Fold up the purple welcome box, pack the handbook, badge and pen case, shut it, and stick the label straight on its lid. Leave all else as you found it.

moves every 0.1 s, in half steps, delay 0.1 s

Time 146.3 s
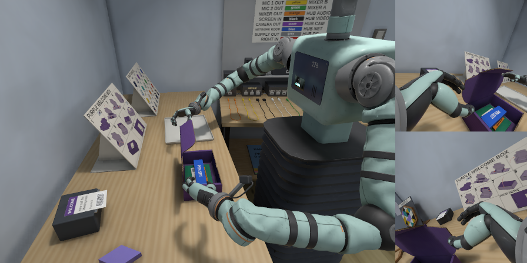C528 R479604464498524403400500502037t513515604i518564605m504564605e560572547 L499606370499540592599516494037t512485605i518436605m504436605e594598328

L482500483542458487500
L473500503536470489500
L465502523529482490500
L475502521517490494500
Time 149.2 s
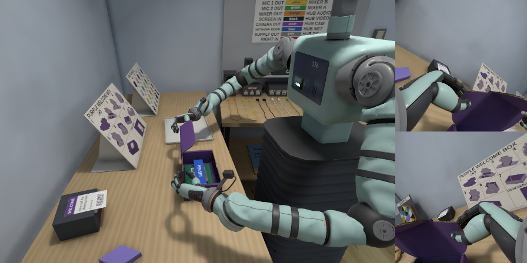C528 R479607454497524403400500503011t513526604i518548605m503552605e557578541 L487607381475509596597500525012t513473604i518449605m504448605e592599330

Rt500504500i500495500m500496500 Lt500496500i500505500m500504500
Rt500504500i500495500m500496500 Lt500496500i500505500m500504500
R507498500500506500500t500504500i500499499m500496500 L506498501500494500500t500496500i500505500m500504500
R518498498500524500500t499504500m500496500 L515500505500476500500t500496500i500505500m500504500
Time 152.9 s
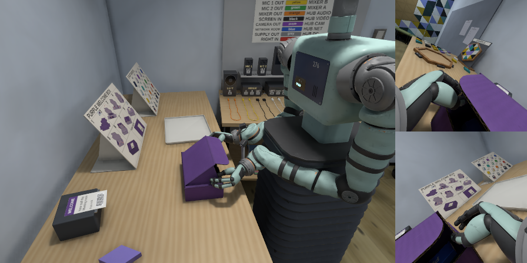C528 R510621452429526435432500574024t512519604i518557605m504555605e618606508 L510625395403523506506500600000t513466604i517456606m504455605e610612371

R483460569508438497500t501485500i500514500m499516500
R475458550516436499500t500494500
R481456529527438504500t499500501i500504500
R493456507534444509500
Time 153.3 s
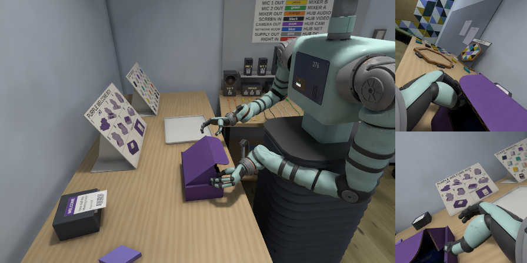C528 R509614463459532415410497543057t513503604i518573605m503572605e602593539 L510625396403523506506500600000t513466604i517456606m504455605e610612371

R500456493539446513500
R501456487540446514500t500501500
R501456480543450515500
R500454464549462513500
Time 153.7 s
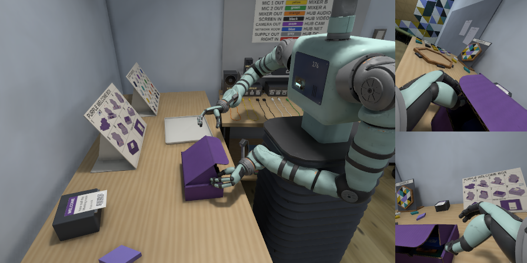C528 R510606463491554416401483500058t512504605i518574605m503574605e577566557 L510625396403523506506500600000t513466604i517456606m504455605e610612371

R496454443556476513500e376394471
R495458420563494512500e371446438
R498472401567506507500
R495494393564514496500
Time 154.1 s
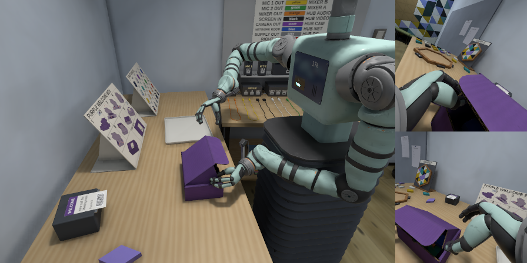C528 R509598452498582443405480475057t512504604i518574605m503574605e550546551 L510625396403523506506500600000t513466604i517456606m504455605e610612371

R488518393561518484500e360512322
R483546397552522471500e392506313
R485552414540524469500
R494526454521514481500
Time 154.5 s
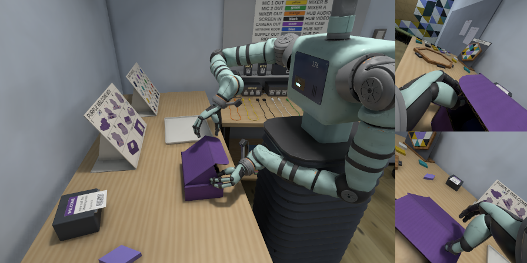C528 R506605429507599488401506485057t512504604i518574605m503574605e519549508 L510625396403524506506500600000t513466604i517456606m504455604e610612371

hold
hold
hold
R512506500501500497500
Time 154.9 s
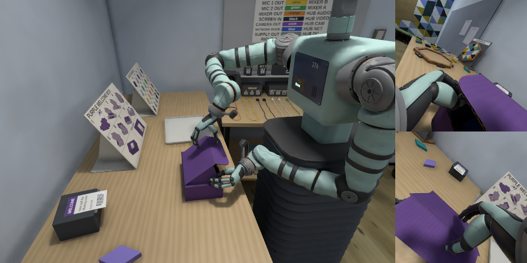C528 R506607426512599493401511489057t512504604i518574605m503574605e518549505 L510625395403524506506500600000t513467604i517456606m504455604e610612371

R522514500
R523518502499500503500
R518518502499500510500
R512510500498500508500
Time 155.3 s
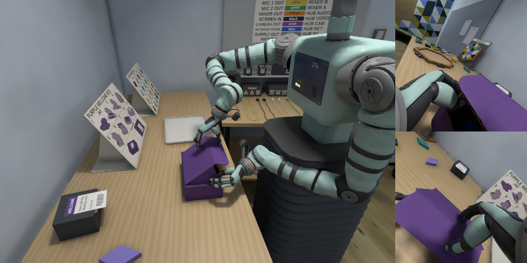C528 R509610426511599493401511489057t512504604i518574605m503574605e519552505 L510625395403524506506500600000t513467604i517456606m504455604e610612371

hold
Rm501499501
hold
Lt499487495i500509496m500503499
Rm501498501 L503496501t499496499i500503499m500501500
Rt501500500 Lt500501500i500499500m500499500
Rm500497500 L504496499t500501500m500499500
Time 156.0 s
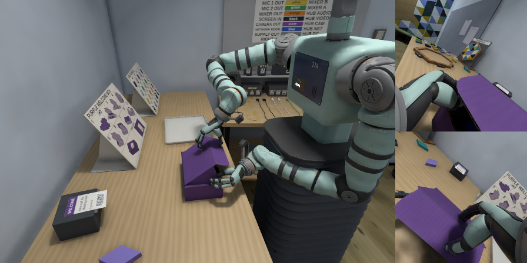C528 R510611426508599493401507489058t512504604i518574605m504576605e519552505 L510625396403524506506500600000t512467604i518455606m504455605e610612371

Rm500497500 Lt500502500i499498500m500498500
R503500501 L506496501t500502500i500498500m500497500
Rm500497500 L513494498498502501500t500506500i500493500m500494500
L541486493494510502500t500509500i500489499m500491500
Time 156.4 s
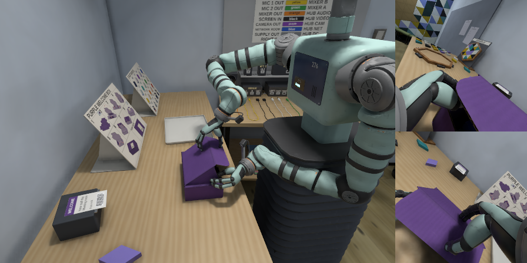C528 R510611426508599493401508489058t513504604i518574605m504575605e519552505 L511625396403524506507500600004t512470605i517453606m504452605e612612370

L561478487489520502500t500507500i500491499
Rm499497500 L545480480481536503500
Rt499500500 L517484475472550504500m499498500
L500486474470556505500
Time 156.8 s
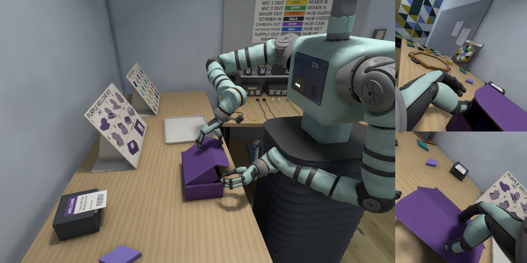C528 R510611426509599493401508489058t513504604i518574605m504575605e519552505 L520622393405524520522509597020t512477605i517444605m504445605e620611358

L497488473470556505500
L498486475470558505500e456432366
L497484478469558504500e448420376
Rt500501500m500498501 L497484478469556504500e447412394
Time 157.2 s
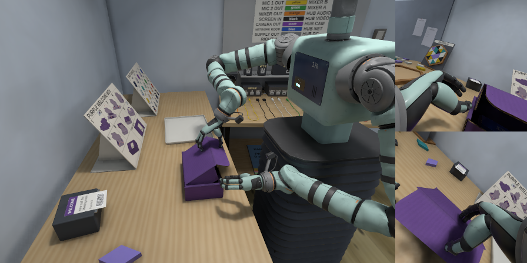C528 R510611426509599493401508489057t512504604i518574605m503574605e519552505 L520619389420529552559531574021t512477605i517443605m503444605e613600328

L496482479470556505500
L496482479468558506500
Rm501498500 L496482479470558505500
L495482482470558505500
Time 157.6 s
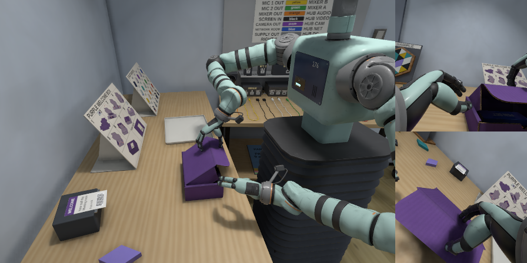C528 R510611426509599493401508489057t512504604i518574605m503573606e519552505 L520616384450544574583548528021t512478605i517443605m503444605e600575305

Rm501499500 L494484483469558504500
L490484485469558504500
L478484488467556505500
L441486498466550506500
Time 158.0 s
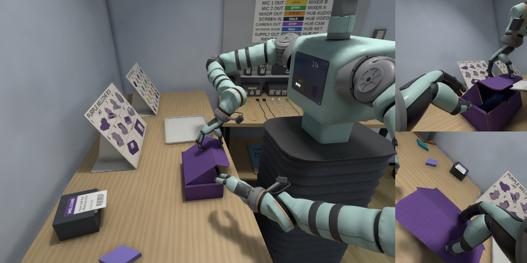C528 R510611426509599493401508489057t512504604i518574605m503573606e519552505 L518614380481561577583552480021t512478605i517443605m503444605e583555300

Rm501499500 L406488509466546506500
L388490518466542506500
Rm500500499 L384490523467536507500
L389494539468530509500
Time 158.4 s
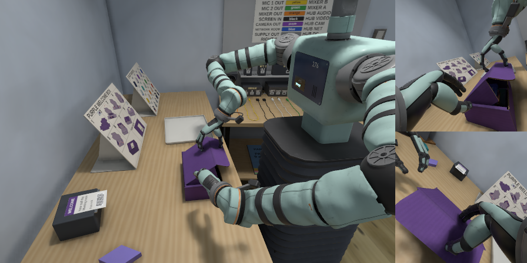C528 R510611426509599493401508489057t513504604i518574605m504573606e519552505 L501614381500576565570547445021t512478605i517443605m503444605e561545308

L401500557469526508500
L431508585476518506500
L462516611484510505500
L479520621489504505500
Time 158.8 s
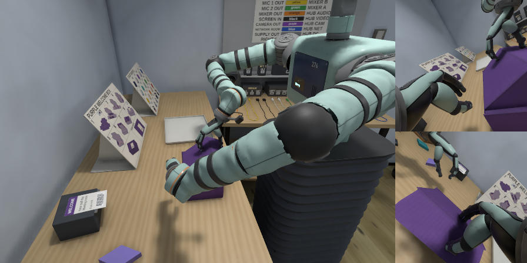C528 R510611426509599493401508489057t513504604i518574605m504574605e519552505 L479616395507589545553535423021t512478605i517443605m503444605e537541333

L482524619490504507500
L491532599492502505500
L499538575495500503500
L510544544
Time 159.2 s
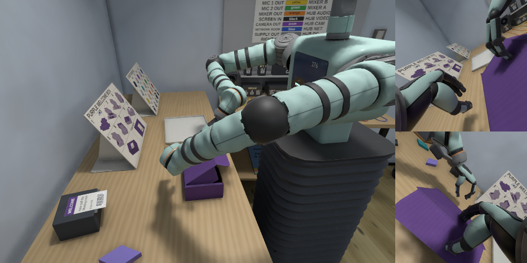C528 R510611426509599493401508489057t513505604i518574605m504574605e519552505 L475622418505592539550531419021t512478605i517443605m503444605e530546350

L516544518501500502500
L515528505
hold
hold
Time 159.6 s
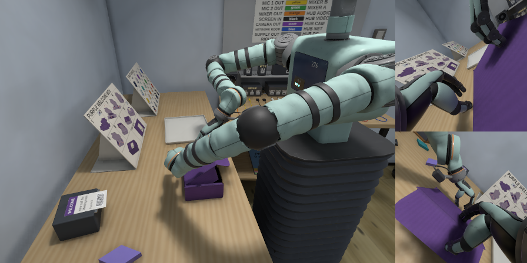C528 R510611426509599493401508489057t513505604i518574605m504574605e519552505 L477630421505592538549531419021t512478605i517443605m503444605e531552352

hold
Rt501500500
R503500501499500503500
R502506499499500517500 L507496500
R502514499497500533500 L512496500
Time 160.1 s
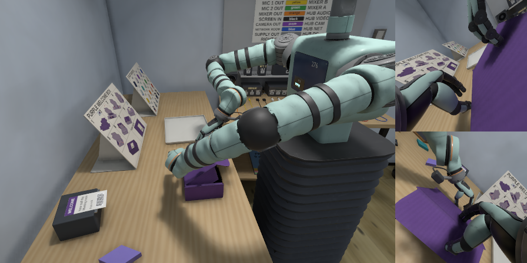C528 R510612426508599493401507489057t513504604i518574605m504574605e519553505 L477630422505592539550531419021t512478605i517443605m503444605e531552352

R500520500496500534500
R494522499497500528500
R486518497499500513500t500501501m500501501
R479514497499500498500 Lt501501500
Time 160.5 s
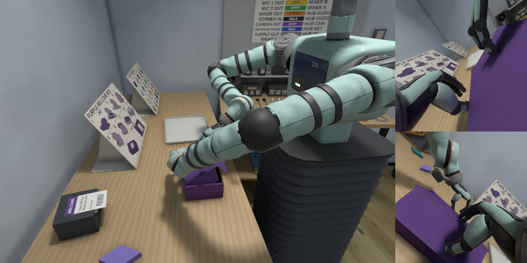C528 R508615426486599491402485489058t513503604i518574605m504574605e521559504 L479630422505592539550531419021t512477605i517443605m503444605e532552351

R477510498502500492500
R480508499501500490500t500505501e493484497 L503498501
R490512499500502500500t500507500
R504514502499502510500t500508500
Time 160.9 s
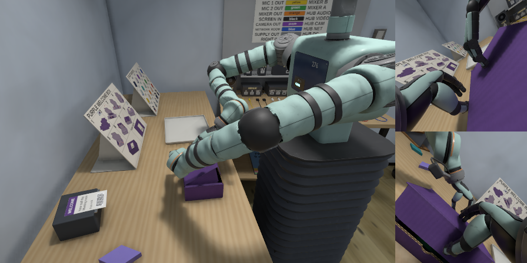C528 R504618425491599491401490488063t512499604i518574605m504575606e520558503 L478630422505592539550531419021t512478604i517443605m503444605e531552351

R511516502498500508500t501509500
R513514501t500505501i500498501m500499500 Lt502501500
R513514501499500498500t500508501i500494500m500496500
R514514500502500496500 Lt502502500
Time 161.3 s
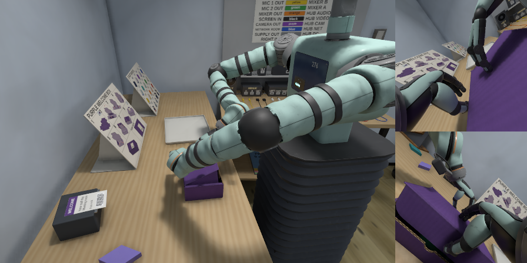C528 R505621425486599490402485489063t513501604i518575605m504578605e521561503 L479630422505592539549531419021t512477604i517443605m503444605e531552351

R521510499508502502500
R527506497513502506500
R522506497513500494500t501509500i499493500m500492500 Lt501500500
R509510499507500478500t501507500i499493500e493486493 Lt499499500
